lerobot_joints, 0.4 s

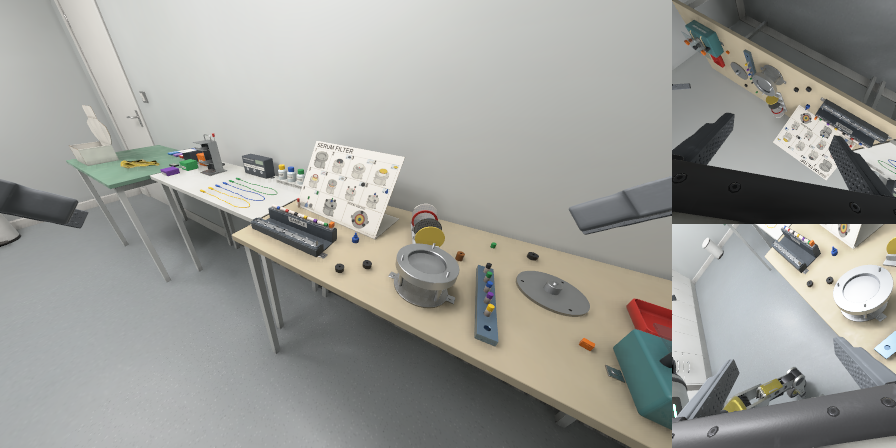R joints 72 54 -28 116 -66 89 21, 377 -146 363, 18 73 -66, 74 -54 -39, 110. L joints 110 125 -56 131 -40 85 12, 220 338 367, 61 -51 -60, 32 86 -40, 110. Torso joints 375. Base. Head 19 32. Camera 125 28 471, 81 27 -52, 32 -95 0
{"right_j1.pos": 72.0, "right_j2.pos": 54.1, "right_j3.pos": -28.2, "right_j4.pos": 115.8, "right_j5.pos": -66.4, "right_j6.pos": 89.0, "right_j7.pos": 21.3, "right_grip.pos": 100, "left_j1.pos": 110.4, "left_j2.pos": 125.4, "left_j3.pos": -56.4, "left_j4.pos": 130.7, "left_j5.pos": -40.3, "left_j6.pos": 85.5, "left_j7.pos": 11.8, "left_grip.pos": 100, "t1.pos": 375.4, "forward.pos": 0.0, "left.pos": 0.0, "turn_left.pos": 0.0, "pan.pos": 18.6, "tilt.pos": 31.6}

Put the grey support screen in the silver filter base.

{"right_j1.pos": 72.0, "right_j2.pos": 54.2, "right_j3.pos": -28.2, "right_j4.pos": 115.9, "right_j5.pos": -66.4, "right_j6.pos": 88.9, "right_j7.pos": 21.3, "right_grip.pos": 100, "left_j1.pos": 110.5, "left_j2.pos": 125.7, "left_j3.pos": -56.6, "left_j4.pos": 130.7, "left_j5.pos": -40.2, "left_j6.pos": 85.6, "left_j7.pos": 11.5, "left_grip.pos": 100, "t1.pos": 375.4, "forward.pos": 67.9, "left.pos": 7.9, "turn_left.pos": 13.1, "pan.pos": 18.7, "tilt.pos": 31.6}
